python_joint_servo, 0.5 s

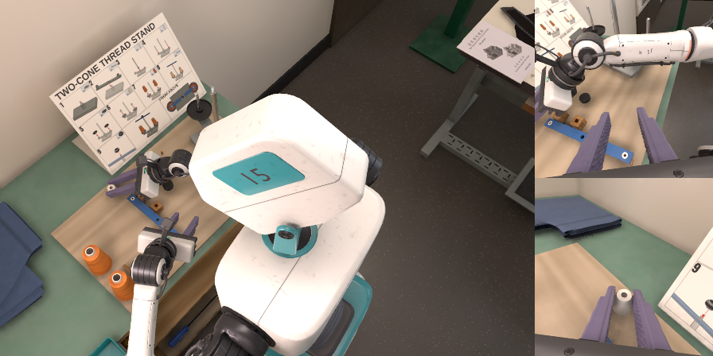R joints 26 3 -24 75 -152 41 -18, 661 -10 36, 70 48 -52, 57 -82 0, 27. L joints 24 33 -42 131 -128 70 -5, 378 -16 144, 27 -70 -66, -93 -36 0, 42. Torso joints 394. Base. Camera -78 318 1334, 25 -41 -88, -84 -54 1
right.servo_j([0.455, 0.045, -0.421, 1.315, -2.654, 0.724, -0.310])
right.gripper.move(0.027)
left.servo_j([0.425, 0.580, -0.736, 2.292, -2.237, 1.219, -0.093])
left.gripper.move(0.042)
torso.move(0.394)
base.move(0.000, 0.000, 0.000)

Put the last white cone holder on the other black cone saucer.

right.servo_j([0.454, 0.038, -0.393, 1.392, -2.680, 0.807, -0.290])
right.gripper.move(0.015)
left.servo_j([0.422, 0.581, -0.737, 2.290, -2.238, 1.216, -0.095])
torso.move(0.395)
